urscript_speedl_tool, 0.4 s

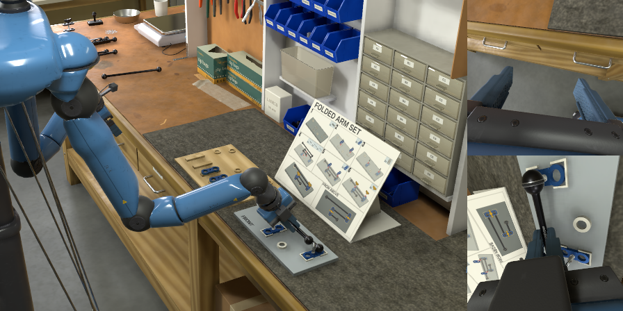R 166 1114 1603, 51 82 28, -72 58 -39, 9. L -443 1091 2212, 27 81 52, 52 33 -78, 94. Base. Camera 1192, 0 48 87, 100 0 0

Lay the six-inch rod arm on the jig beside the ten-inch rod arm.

speedl(in_tool([-0.002, 0.039, 0.056, 0.00, 0.00, 0.00]), a=5) # right
rq_move(255) # right
speedl(in_tool([0.000, 0.000, 0.000, 0.00, 0.00, 0.00]), a=5) # left
rq_move(0) # left
set_base([0.000, 0.000, 0.000])
